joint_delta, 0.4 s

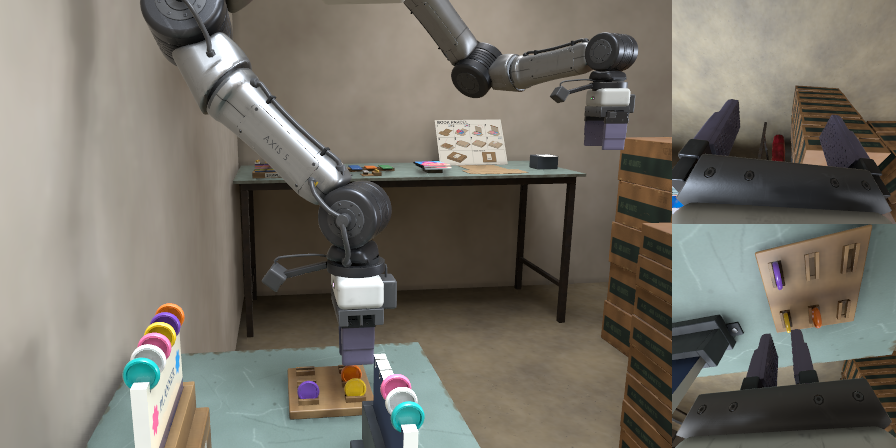R joints -49 22 13 92 33 -49 -26, 15 -456 82, 0 0 -100, -18 98 0, 19. L joints 36 18 -55 90 39 -98 52, 485 84 302, 0 0 -100, 0 100 0, 94. Torso joints 731. Base. Camera 50 -1130 387, -8 97 -21, 100 9 -1

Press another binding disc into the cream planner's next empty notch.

R502496498498495502501500 L500500500501500499500500 B500500500
